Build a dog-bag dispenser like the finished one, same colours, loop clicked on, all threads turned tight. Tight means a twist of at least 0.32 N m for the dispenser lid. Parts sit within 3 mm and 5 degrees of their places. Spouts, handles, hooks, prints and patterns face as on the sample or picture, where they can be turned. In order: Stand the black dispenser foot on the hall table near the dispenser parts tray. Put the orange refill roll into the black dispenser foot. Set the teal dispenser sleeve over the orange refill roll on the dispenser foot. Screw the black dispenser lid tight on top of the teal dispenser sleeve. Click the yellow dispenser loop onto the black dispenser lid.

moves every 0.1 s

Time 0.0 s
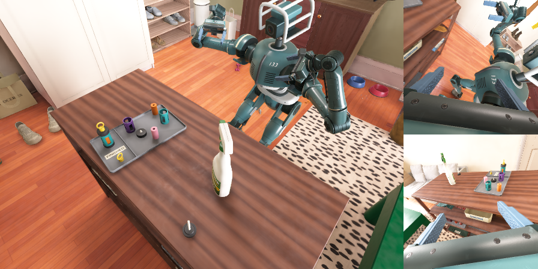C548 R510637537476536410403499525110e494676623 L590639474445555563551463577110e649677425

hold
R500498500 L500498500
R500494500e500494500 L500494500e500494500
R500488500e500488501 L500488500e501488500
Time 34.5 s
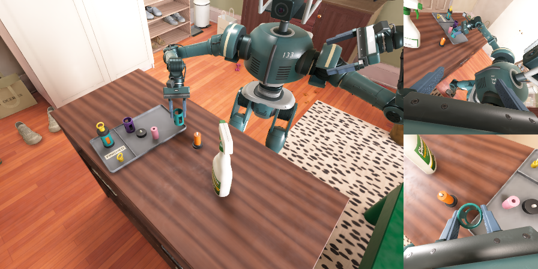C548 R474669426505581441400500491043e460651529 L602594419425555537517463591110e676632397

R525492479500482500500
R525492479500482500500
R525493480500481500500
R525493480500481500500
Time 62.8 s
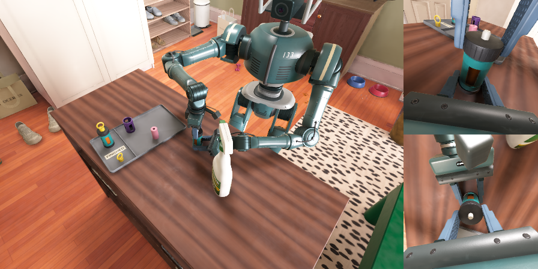C548 R494677411500600500466500406046e466635479 L492696411411537529531500595046e613684412

R500501499499553500500
R500501499499553501500
R500501499499552501500
R500501499499552501500
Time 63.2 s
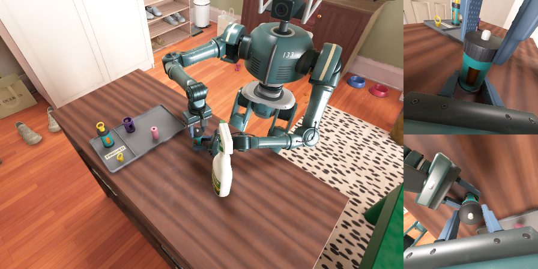C548 R494677411500600500410500457046e466635479 L492696411411536529531500595046e613684412

R500501499499553500500
R500501499500553500500
R500501499500553501500
R500501500500553501500e500499500
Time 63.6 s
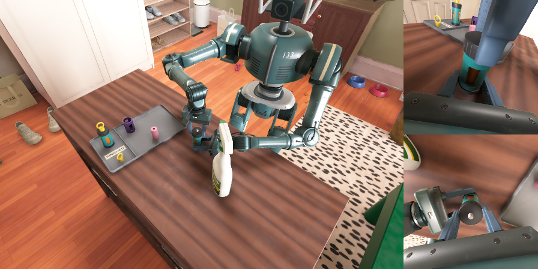C548 R494677411501600500406500533046e466637479 L492696411411536529531500595046e613684412

R500501500500553501500
R500501500500552501500
R500501499500552500500
R500501499500553500500
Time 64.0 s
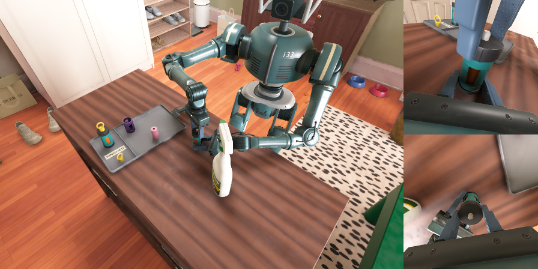C548 R494677411501600500456501590046e466637479 L492696411411537529531500595046e613684412

R500501500500553500500
R500501500500553500500
R500501499500552500500
R500501499501552500500
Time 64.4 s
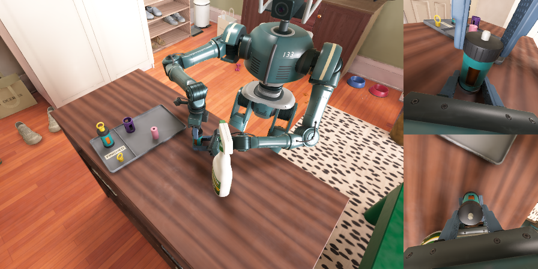C548 R494677411500600499531501595046e466638479 L492696411412537529531500595046e613684412

R500501499501553500500
R500501500500549500500e500498499
R500501500500531500500
hold
